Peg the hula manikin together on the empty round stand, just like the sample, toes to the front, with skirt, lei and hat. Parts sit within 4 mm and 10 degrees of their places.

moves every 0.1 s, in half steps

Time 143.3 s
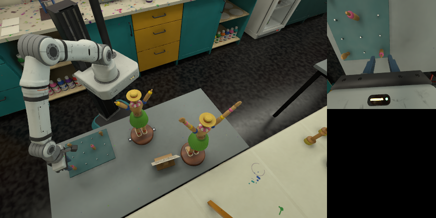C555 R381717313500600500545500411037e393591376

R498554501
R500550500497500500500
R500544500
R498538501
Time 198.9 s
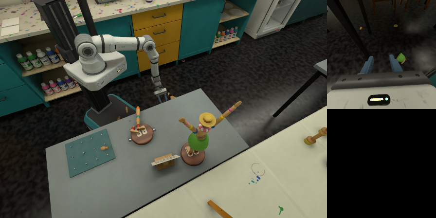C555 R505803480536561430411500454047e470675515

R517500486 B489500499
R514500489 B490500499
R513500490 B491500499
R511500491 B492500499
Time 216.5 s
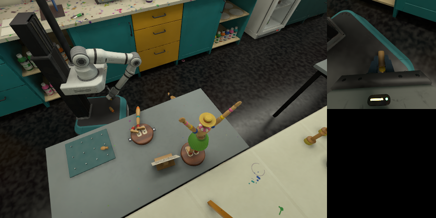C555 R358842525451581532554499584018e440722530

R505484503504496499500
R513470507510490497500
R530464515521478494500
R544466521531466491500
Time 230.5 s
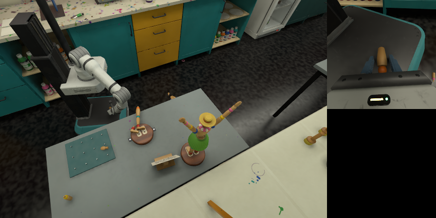C555 R370847490454571554576500565039e429721434

R500500503500500500460
R500500500500500500465
hold
hold
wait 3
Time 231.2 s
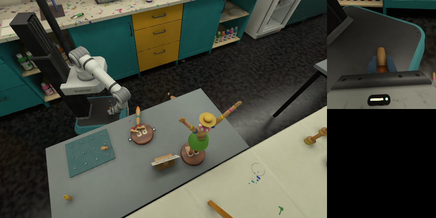C555 R370847490454571554576500565028e429722434

R500478500
R502456499
R515448496497502502500
R529448492494502505500
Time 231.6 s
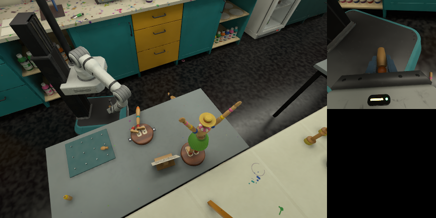C555 R370841490454571553576500565028e432715434

R552438485490504503500
R572426479487508503500
R583416476488512501500
R583410476490512497500
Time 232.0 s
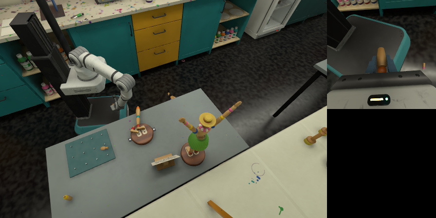C555 R383826486455574549579507561028e440693440

R579406474492512493500
R576402474494514492500
R572400469495514491500
R566398464496514488500
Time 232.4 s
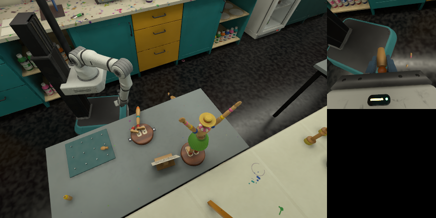C555 R402803479465580548585506552028e439664442

R559396459496514485500
R554394455496514485500
R547394450496514482500
R541394442495514481500
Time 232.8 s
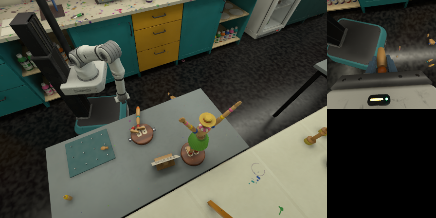C555 R414780470480585548591497542028e426637442

R535396434494514479500
R527400428493512478500
R520404418490510477500
R515408412487510477500
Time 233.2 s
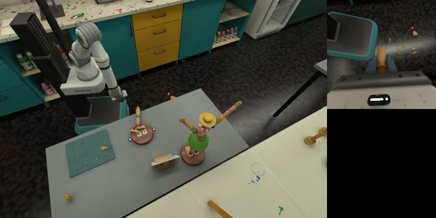C555 R420760457496589545593486535028e405614444

R512414405484508477500
R506420397483506478500
R500426393481506479500
R496432391480506480500
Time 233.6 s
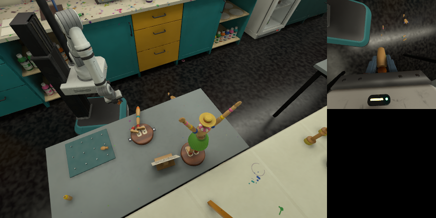C555 R421741435514593534591474532028e386602448

R493436387479504483500
R490440383478502484500
R487444383477502487500
R485448380474502490500
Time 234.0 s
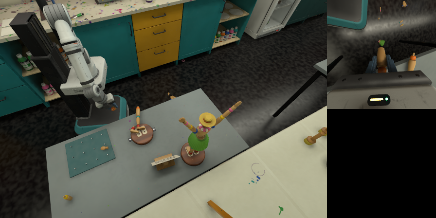C555 R419727410527594519588468534028e376598450

R482452377475502491500
R481454378477502493500
R480458376475500494500
R480460376474500495500
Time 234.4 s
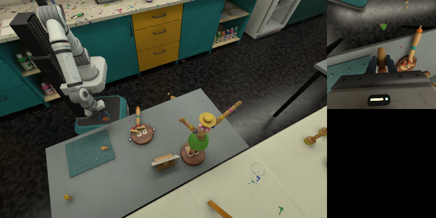C555 R414715381534594499586469540028e371599446

R477464376475500497500
R477468373475498497500
R477474370475498497500
R477478370476500498500
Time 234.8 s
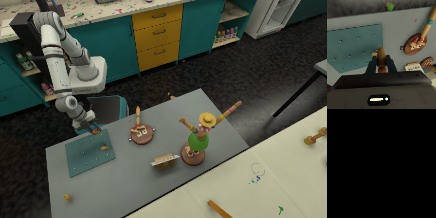C555 R410709357536592485585474546028e368603438

R479484369474498500500
R482490370474498500500
R485500370476498501500
R489508369474498503500
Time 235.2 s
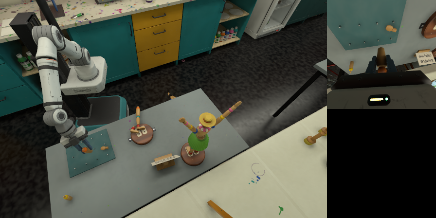C555 R405705325536587468584484551028e367612425

R495522370474498503500
R500532373476496501500
R510546383477496500500
R517556398478496502500
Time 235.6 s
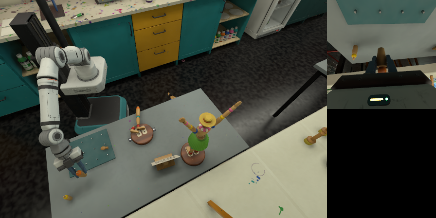C555 R404712298536581454583494555028e368630410

R517554428483498501500
R515546458490498500500
R511526481
hold
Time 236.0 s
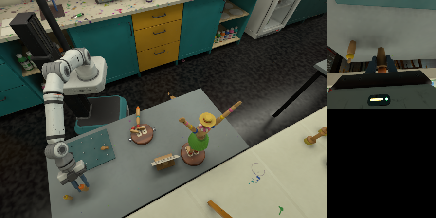C555 R407721287536578448582500557028e370642403

hold
hold
hold
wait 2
R501502502
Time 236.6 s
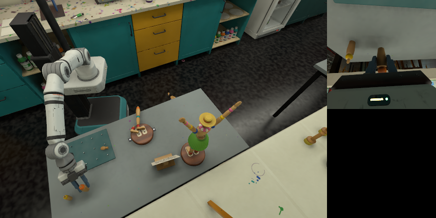C555 R407721287536578448582500557028e370642403

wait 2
R500498500
hold
R500506500
R500520500
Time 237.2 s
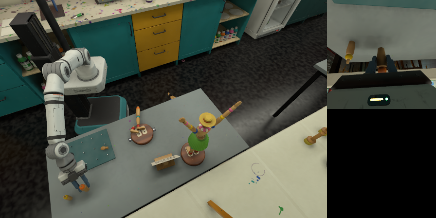C555 R407721287536578448582500557028e370643403

R500528500
R500524500
R500514500
R500508500
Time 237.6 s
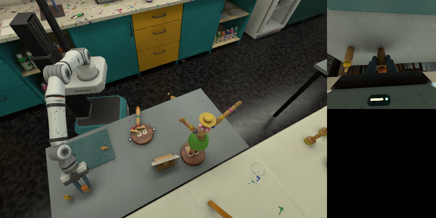C555 R407726287536578448582500557028e371645402

R500506500
R500504500
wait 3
R500502500
hold
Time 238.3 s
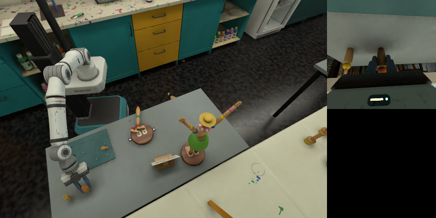C555 R407727287536577448582500557028e371645401

R500502500
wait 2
R500502500501500502528
hold
R500502500500500500500
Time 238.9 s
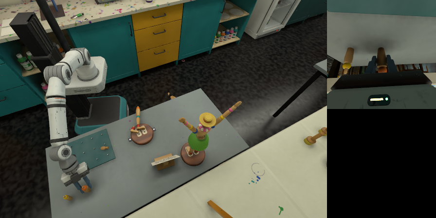C555 R407728287536578449582500557034e371646401

R500502500
hold
hold
hold
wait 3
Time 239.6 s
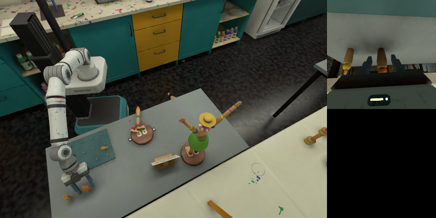C555 R407728287536578448582500557056e371646401

R491480515
R481458530
R472436545
R470432559506498501500
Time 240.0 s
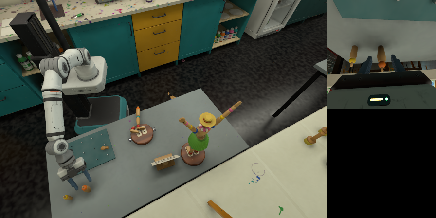C555 R404722291536578448582500557056e369635406

R479440587514496499500
R493454612522494498500
R510472627526490497500
R521486631527490499500
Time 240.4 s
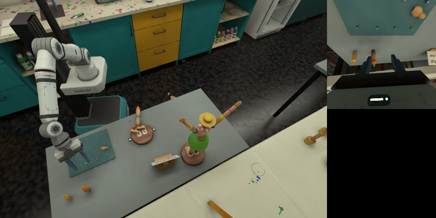C555 R401710311538582458580493560056e366618419

R529498632527490499500
R534506631526490500500
R535514630527490502500
R535518630525490503500
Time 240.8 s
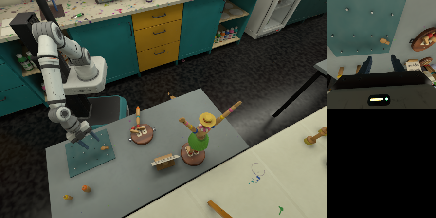C555 R408711343541589479575480563056e368608431

R537522628525488503500
R537526628524490504500
R534530628522490506500
R533532627521490507500
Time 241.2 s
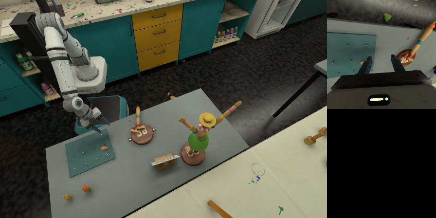C555 R416716370539592497571472564056e371602440

R530534626522490508500
R527536626522490508500
R524538626520492510500
R520540624519492511500
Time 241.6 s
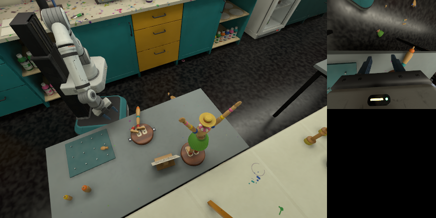C555 R422724397533594513569467564056e376600446

R518542623519492511500
R514546621519492511500
R511548621518492514500
R508550618517494515500
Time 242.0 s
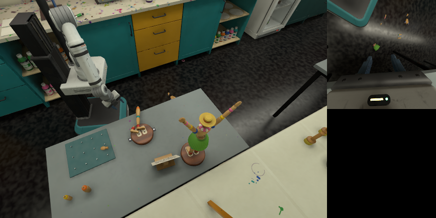C555 R426734424523594527569465564056e384601449

R506554615516496518500
R503558614516496520500
R505566610514498522500
R506572605514502522500
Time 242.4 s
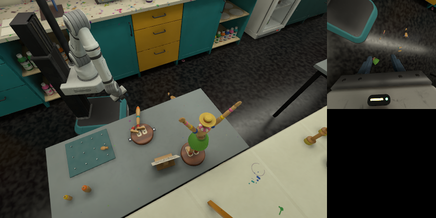C555 R427747449509592538572468562056e398606450

R510580594516508523500
R517588586515512526500
R524596576514516527500
R528602565514518525500
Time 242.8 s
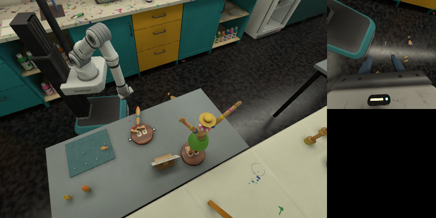C555 R430767468494588547582477552056e420624450

R532606554514522522500
R537608547513526520500
R540610542515530519500
R540612538516532518500
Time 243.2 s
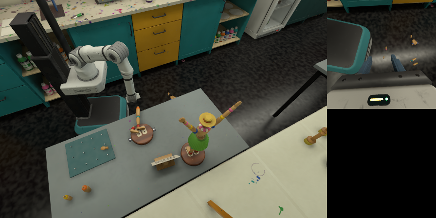C555 R437787479489582556592486537056e437650449

R541616534517532515500
R542616531518534514500
R539612528520536512500
R536604523517534509500
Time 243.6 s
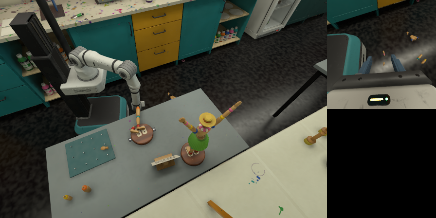C555 R446815487496571571599496509056e444681448

R528582516515528506500
R520558512511522504500
R511530504506514501500
R504510499
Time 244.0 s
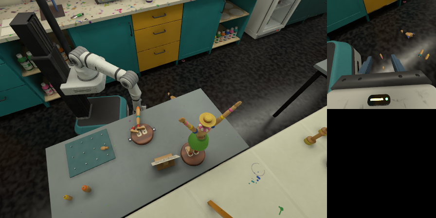C555 R450828490504564576600501494056e444698448

hold
R502500499
hold
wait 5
R500506500e499508498
